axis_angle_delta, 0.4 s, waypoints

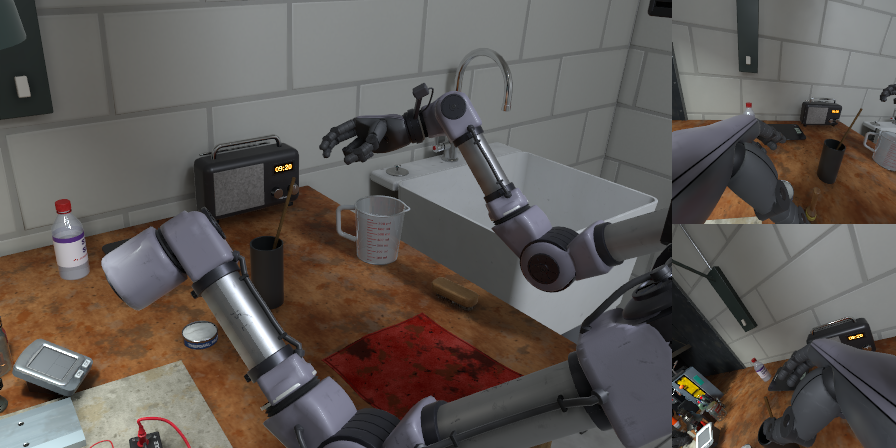R 705 -109 279, 17 89 -42, 98 -19 0, 52, tips 15 13 124, 23 80 125, 5 80 125, -11 40 66, -27 38 60. L 664 247 190, 4 -69 -72, -98 12 -17, 96, tips 15 12 123, 26 -105 124, 5 -106 125, -16 -106 122, -40 -102 103. Base. Camera 3 739 659, 58 -69 -43, -76 -65 3

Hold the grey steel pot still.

right position: 2.5 1.2 -5.6; rotation: 0.98 -0.10 -0.16 25.8; thumb: 0.0 0.0 0.0; index: 0.0 0.0 0.0; middle: 0.0 0.0 0.0; ring: 0.0 0.0 0.0; little: 0.0 0.0 0.0
left position: 7.6 -13.3 -3.5; rotation: -0.30 0.95 0.08 8.3
base: 0.0 0.0 0.0
